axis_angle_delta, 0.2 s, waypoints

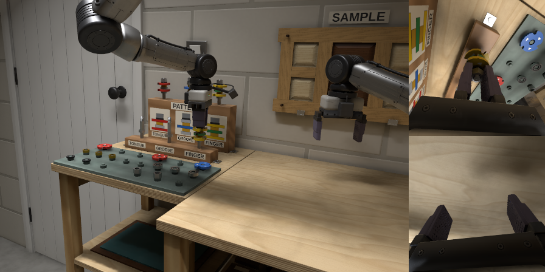R 250 -99 129, 0 0 -100, 0 -100 0, 94. L 388 279 121, 0 0 -100, -99 16 0, 18. Base. Camera -631 189 325, 97 7 -24, 8 -100 3

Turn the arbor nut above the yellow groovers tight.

right position: 0.0 0.0 0.0
left position: 0.0 0.0 0.0; rotation: 0.00 0.00 -1.00 27.5; gripper: 1.1
base: 0.0 0.0 0.0
